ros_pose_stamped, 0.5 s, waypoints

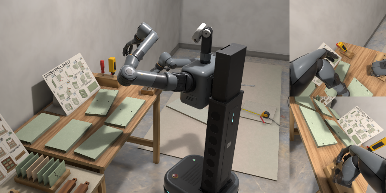R 463 10 69, 1 -1 -100, 62 79 0, 8, tips 17 29 108, 25 63 109, 6 44 74, -13 40 67. L 486 148 334, 0 0 -100, -100 0 0, 96, tips 17 13 122, 29 -106 123, 6 -107 125, -18 -107 121. Base. Camera -867 1513 1092, 60 -64 -48, -74 -68 -1
right_pose: {position: {x: 0.4634, y: 0.0102, z: 0.0686}, orientation: {x: 0.325, y: 0.946, z: -0.004, w: 0.005}}
right_gripper: {position: 0.0076}
right_thumb: {thumb_x: 0.0174, thumb_y: 0.0292, thumb_z: 0.1075}
right_index: {index_x: 0.0254, index_y: 0.0629, index_z: 0.1089}
right_middle: {middle_x: 0.0056, middle_y: 0.0437, middle_z: 0.0745}
right_ring: {ring_x: -0.0131, ring_y: 0.0402, ring_z: 0.0673}
left_pose: {position: {x: 0.4860, y: 0.1475, z: 0.3339}, orientation: {x: 0.707, y: -0.707, z: 0.000, w: 0.000}}
left_gripper: {position: 0.0960}
left_thumb: {thumb_x: 0.0169, thumb_y: 0.0127, thumb_z: 0.1219}
left_index: {index_x: 0.0291, index_y: -0.1060, index_z: 0.1235}
left_middle: {middle_x: 0.0056, middle_y: -0.1069, middle_z: 0.1246}
left_ring: {ring_x: -0.0180, ring_y: -0.1070, ring_z: 0.1210}
base: {forward: 0.0000, left: 0.0000, turn_left: 0.000}

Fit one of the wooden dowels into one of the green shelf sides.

right_pose: {position: {x: 0.4610, y: 0.0130, z: 0.0335}, orientation: {x: 0.318, y: 0.948, z: -0.004, w: 0.005}}
right_gripper: {position: 0.0079}
right_thumb: {thumb_x: 0.0167, thumb_y: 0.0296, thumb_z: 0.1081}
right_index: {index_x: 0.0255, index_y: 0.0624, index_z: 0.1089}
right_middle: {middle_x: 0.0056, middle_y: 0.0437, middle_z: 0.0753}
right_ring: {ring_x: -0.0131, ring_y: 0.0394, ring_z: 0.0668}
left_pose: {position: {x: 0.4860, y: 0.1475, z: 0.3338}, orientation: {x: 0.707, y: -0.707, z: 0.000, w: 0.000}}
